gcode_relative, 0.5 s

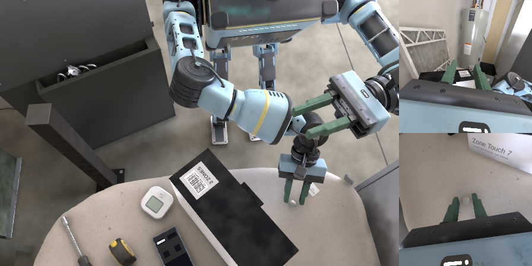R 651 -1 36, 62 -16 -77, -26 -97 -1, 30. L 595 -51 405, 25 -97 1, -96 -25 -11, 39. Camera 828 -241 919, -41 1 -91, 10 99 -4

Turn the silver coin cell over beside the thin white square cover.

T1 G91 G1 X6.6 Y-0.4 Z-14.0 A0.0 B0.0 C0.0 S29.2
T2 G91 G1 X0.0 Y0.1 Z0.0
